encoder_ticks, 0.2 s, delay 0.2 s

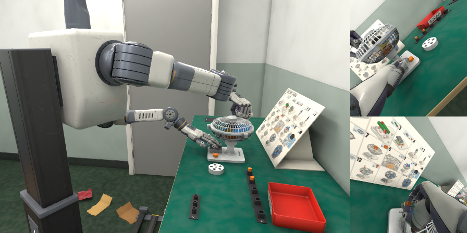R joints 74 15 -75 48 37 -112 111, 669 -256 1016, -11 -8 -99, 4 -100 7, 3, tips 18 33 107, 18 56 108, 7 45 63, -10 43 56, -22 42 51. L joints 34 9 -57 81 49 -48 -23, 510 -123 872, 8 -18 -98, -34 92 -19, 30, tips 56 -104 74, 27 -143 97, 5 -155 100, -17 -145 97, -40 -122 85. Torso joints 810. Base. Camera -334 -716 1356, 72 63 -29, 65 -76 -1
2888,2213,1195,2597,2466,774,3315,3,18,33,107,18,56,108,7,45,63,-10,43,56,-22,42,51,2440,2148,1399,2966,2606,1501,1786,30,56,-104,74,27,-143,97,5,-155,100,-17,-145,97,-40,-122,85,810,0,0,2048

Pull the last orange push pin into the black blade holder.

2898,2208,1198,2582,2465,775,3304,0,19,48,97,21,42,98,7,45,63,-10,43,57,-22,42,51,2457,2128,1383,2919,2594,1455,1800,16,56,-104,75,27,-138,103,5,-125,124,-17,-143,99,-40,-123,85,810,0,0,2048
